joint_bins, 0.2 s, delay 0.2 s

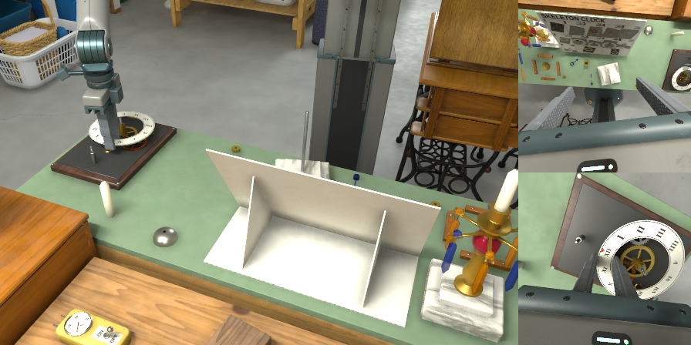R joints 27 80 -68 93 75 -51 103, 387 -616 61, 0 0 -100, -100 -6 0, 30. L joints 101 4 -78 94 -78 102 -87, 513 -99 534, 0 0 -100, 0 -100 0, 128. Torso joints 896. Base. Camera 1381 -69 788, -78 -12 -61, -17 99 1

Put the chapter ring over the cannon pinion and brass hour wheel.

128 128 128 128 128 128 128 86 128 128 128 128 128 128 128 255 128 128 128 128
